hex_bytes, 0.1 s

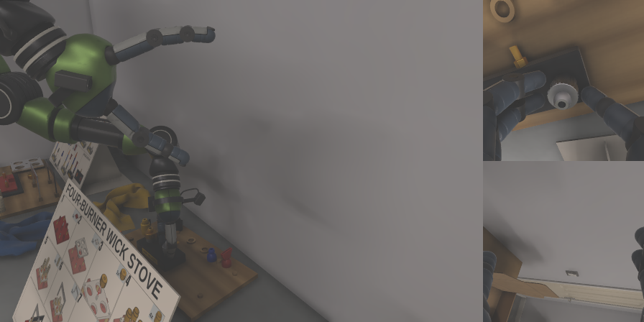R -62 91 423, 97 24 10, 24 -97 3, 126, tips 0 -75 146, 12 74 147, -12 74 147. L -170 501 716, -7 100 5, 31 7 -95, 33, tips 0 26 145, 12 -25 146, -12 -25 147. Base. Camera 562, 0 37 93, 100 0 0

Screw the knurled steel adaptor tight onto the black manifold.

8008008008008008000008008008008008008008008008008068028008497E65A9BCB800800800800800800800800800800800800
